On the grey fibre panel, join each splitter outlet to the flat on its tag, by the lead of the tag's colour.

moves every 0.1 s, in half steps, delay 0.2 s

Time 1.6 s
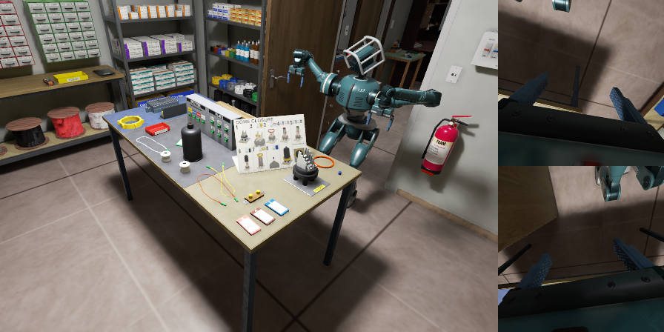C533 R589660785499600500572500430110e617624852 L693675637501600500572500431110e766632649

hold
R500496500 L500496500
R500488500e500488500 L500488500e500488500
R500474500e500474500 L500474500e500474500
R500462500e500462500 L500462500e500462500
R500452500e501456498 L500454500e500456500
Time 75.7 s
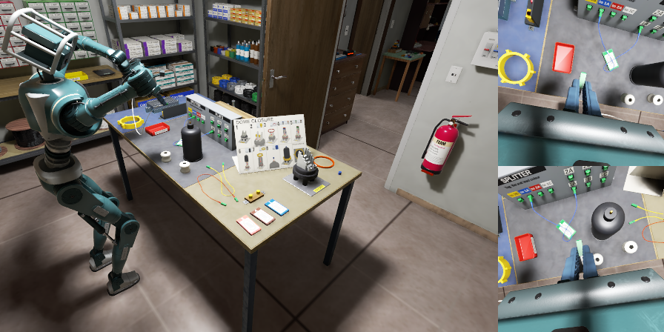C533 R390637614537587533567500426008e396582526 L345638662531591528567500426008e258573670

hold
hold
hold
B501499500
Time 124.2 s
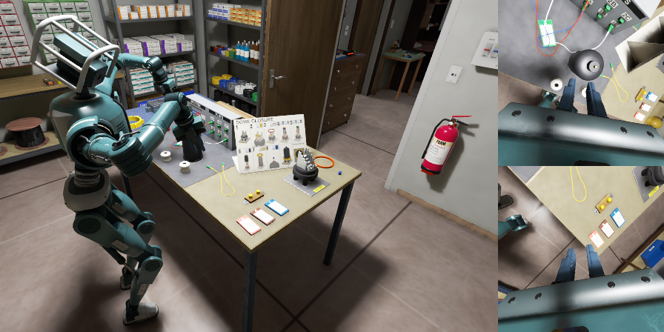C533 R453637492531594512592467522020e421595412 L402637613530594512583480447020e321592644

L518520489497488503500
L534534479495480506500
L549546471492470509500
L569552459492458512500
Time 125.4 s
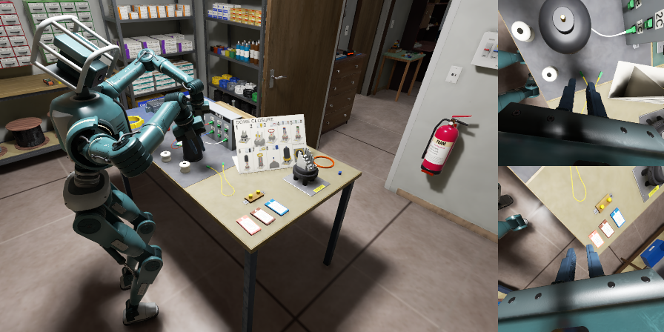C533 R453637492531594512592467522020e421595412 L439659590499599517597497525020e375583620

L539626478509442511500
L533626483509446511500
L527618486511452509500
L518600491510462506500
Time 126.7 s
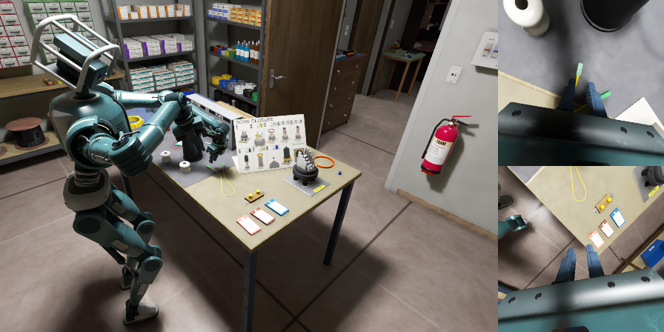C533 R453637492531594512592467522020e421595412 L453705582472594520559500581020e401624589

L485532505499502502500
L481540507
L482540506500502500500
L486534504
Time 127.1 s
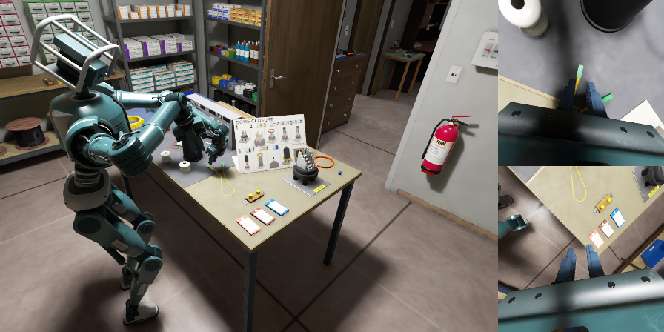C533 R453637492531594512592467522020e421595412 L451708583472594520559500581020e400625590

L492524503
L495516503
hold
L499502502
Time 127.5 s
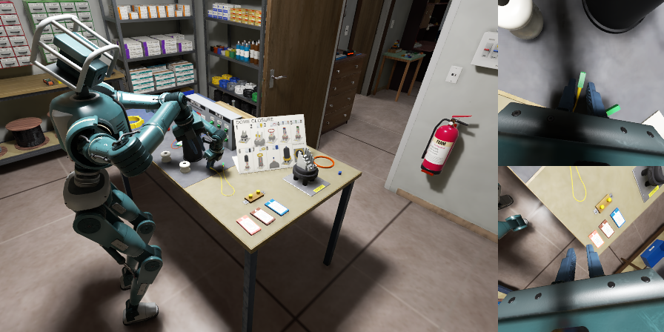C533 R453637492531594512592467522020e421595412 L448715584473594521560500580020e400628592

hold
L500500500500500500480
hold
hold
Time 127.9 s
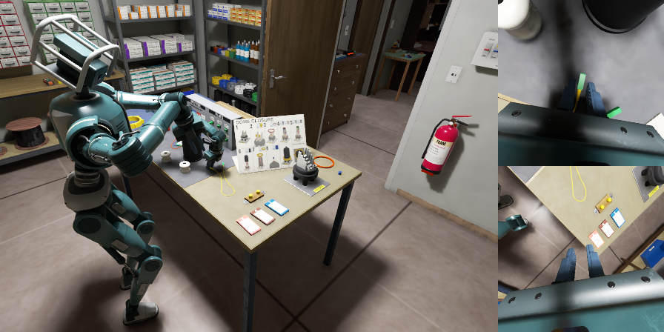C533 R453637492531594512592467522020e421595412 L448716584473594520560500580020e400629592

hold
hold
hold
R501506508502500501500 L500492500500502500500
R503514521503500503500 L498484499498504499500
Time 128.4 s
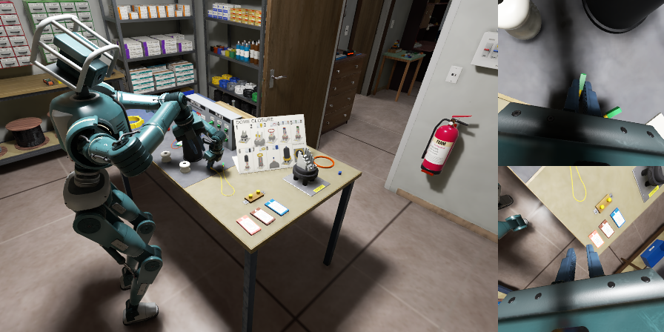C533 R453637492531594512592467522020e421595412 L448716584473594520560500580008e400629592

R507528538506500505500 L494476495497512497500
R509540555509502508500 L485470490496522499500
R510554574512502510500 L477462483494538498500
R513562590515502510500 L470454477493550496500
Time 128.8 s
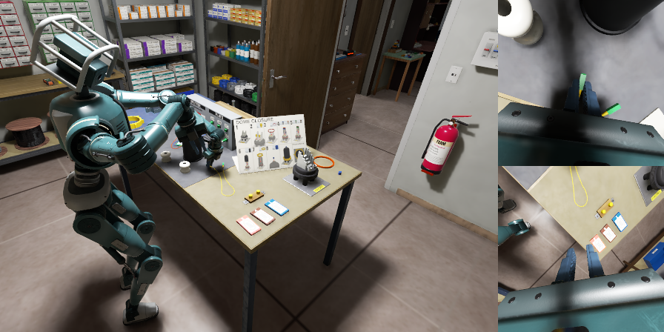C533 R454641497528595515593469521020e423594415 L447713583475595521565500576008e399625594

R515572602517502511500 L462452470494564495500
R517578609518502513500e552512581 L455450467494576495500
R517580612520502514500 L450452463498584496500
R517580612520502514500 L449454462501584498500
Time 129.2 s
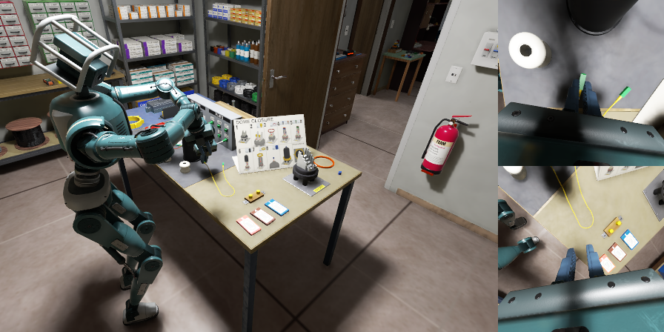C533 R457655516521595524595475517020e433595427 L440704578487596524589500545008e397613602

R516580614520502514500 L449458462504580498500
R518580615520502514500 L455462467507574498500
R518580615520502514500 L462470473508562499500e491456489
R519580613520502514500 L471476478510548501500
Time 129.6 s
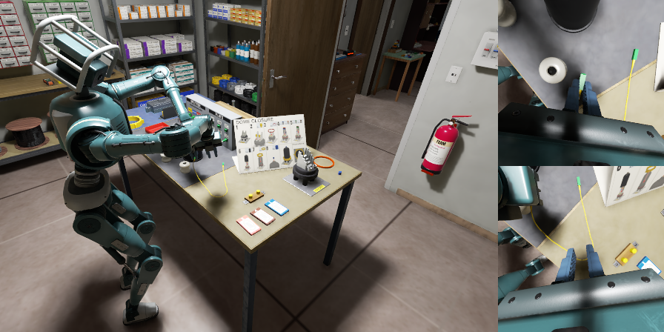C533 R460672539511593536598483512020e442601445 L430694571505596528599498488008e392599606

R520580612520502514500 L479484485507534501500
R519578611517502514500 L487488491504522501500
R515574602515502513500 L493494496
R514568591515502510500 L498498499500502500500
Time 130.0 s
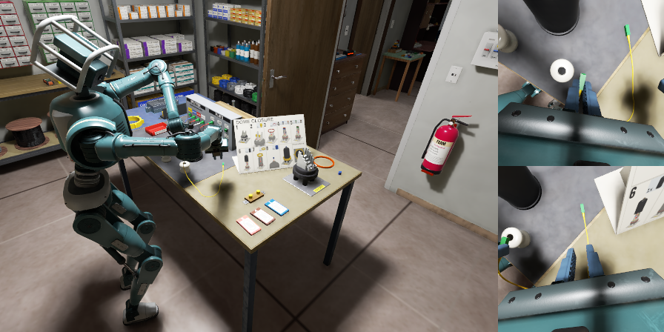C533 R464689562502588547599492510020e447616464 L425689566515594530590500457008e391592604

R513556571512502508500
R509544555509502505500
R506528536506502502500
R504518520
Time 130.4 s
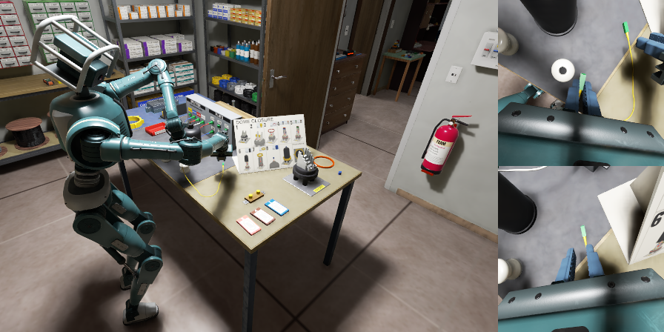C533 R466702580496584554600499509020e444632481 L424689566515594530589500455008e391591604

R503508508
R500502503502500501500
hold
R501500498500500500500
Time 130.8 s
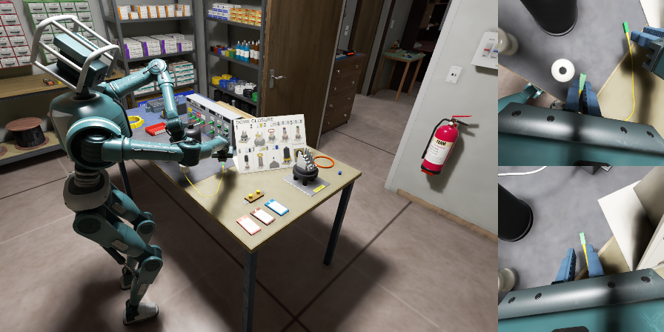C533 R467705584496583556600500508020e442636487 L424689566515594530589500455008e391591604

hold
R500508506
R499518510
R499534517
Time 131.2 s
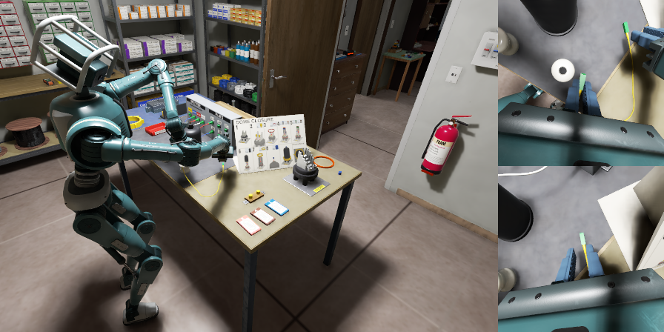C533 R467705584495583556600500508020e442637487 L424689566515594530589500455008e391591604

R499542523
R500540521
R500528516
R499514507
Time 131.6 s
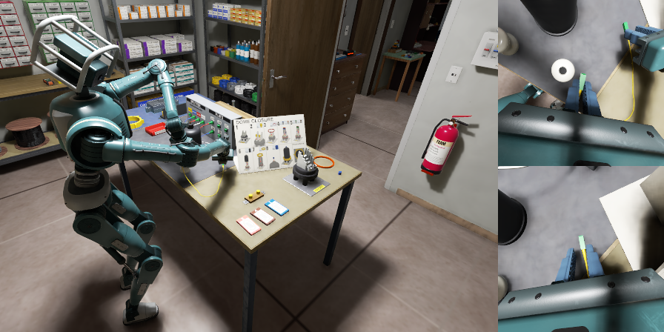C533 R467712587495583556600500508020e439641492 L424689566515594530589500455008e391591604

R499504502
hold
hold
hold
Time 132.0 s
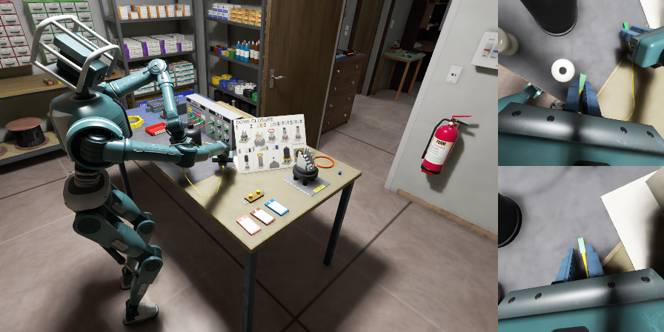C533 R467715589495583556600500508020e437644496 L424689566515594530589500455008e391591604

hold
R502500501
hold
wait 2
R500502503
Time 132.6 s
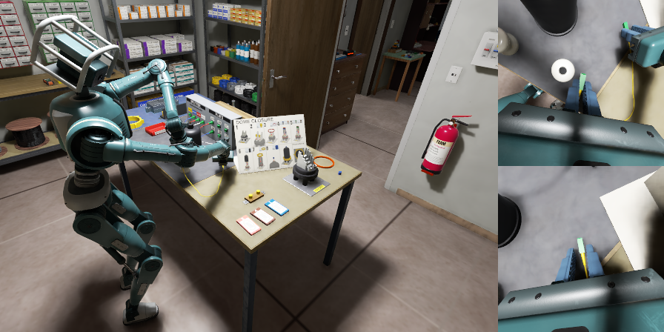C533 R467715589495583556600500508020e436644496 L424689566515594530589500455008e391591604

R499506504
R499510507
R499512504
R499512502
R500500500
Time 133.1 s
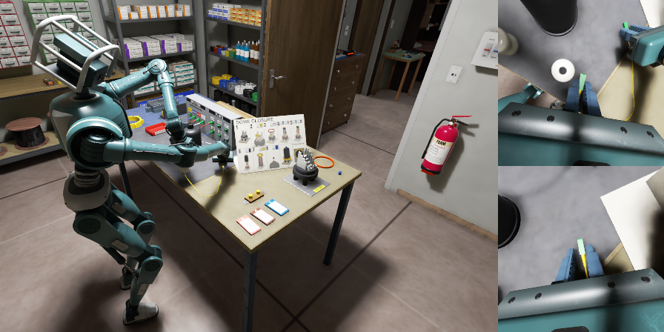C533 R467716590495583556600500508020e435645497 L424689566515594530589500455008e391591604

hold
hold
hold
hold
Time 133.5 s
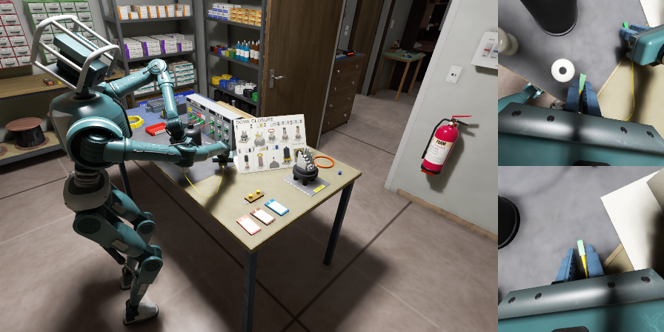C533 R467716590496583556600500508020e435645497 L424689566515594530589500455008e391591604

hold
R499500502500500500480
hold
hold
